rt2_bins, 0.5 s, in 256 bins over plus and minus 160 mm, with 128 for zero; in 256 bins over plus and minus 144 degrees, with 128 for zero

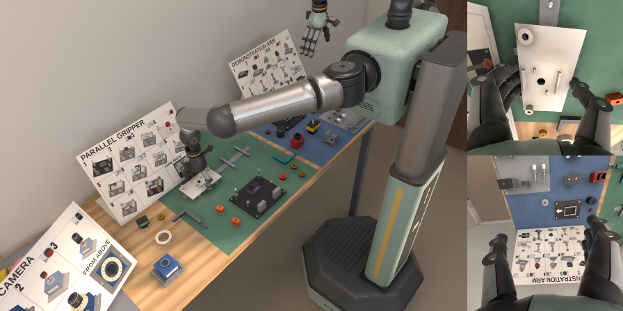R 447 -187 343, 0 0 -100, 0 100 0, 126, tips 0 -75 145, 23 74 147, 0 74 147, -23 74 147. L 512 482 23, -1 1 -100, -100 0 1, 79, tips 0 50 145, 23 -47 147, 0 -47 146, -23 -47 147. Base. Camera -382 1071 1098, 56 -49 -67, -72 -69 -9

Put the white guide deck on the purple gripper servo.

0 128 128 128 128 128 128 0 128 128 128 128 128 128 128 128 128 128 128 128 121 124 142 128 128 128 128 128 129 127 128 129 127 128 130 127 128 129 127 128 128 128
